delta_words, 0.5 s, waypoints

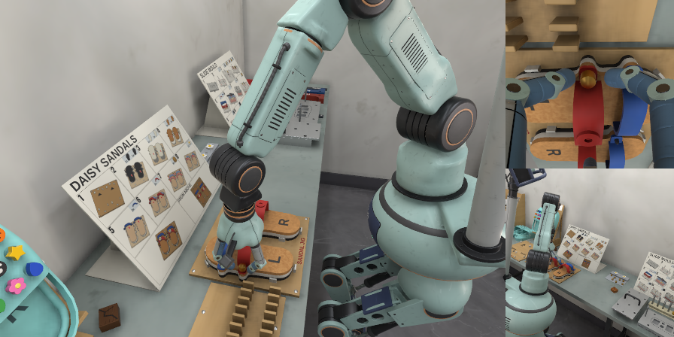R -29 537 461, 0 100 7, -72 -4 69, 91, tips 0 -25 147, 22 13 146, -96 56 128. Base. Camera 587, -1 54 84, 100 1 0

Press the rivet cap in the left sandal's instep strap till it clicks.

R right 22 up 15 close 1t500500500i500500500m499501499 B500500500
